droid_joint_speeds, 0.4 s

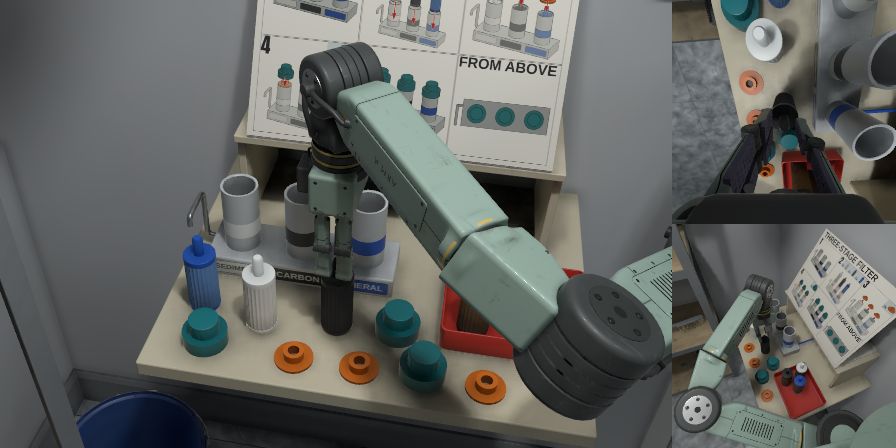R joints -73 107 72 105 69 102 135, 657 130 131, 0 0 -100, 13 -99 0, 29. Torso joints 557. Base. Camera 398 799 791, 28 -71 -65, -93 -38 1

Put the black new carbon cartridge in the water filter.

[-0.02, 0.01, 0.06, 0.03, 0.00, -0.07, 0.01, 0.76, 0.000, 0.000, 0.000, 0.000]
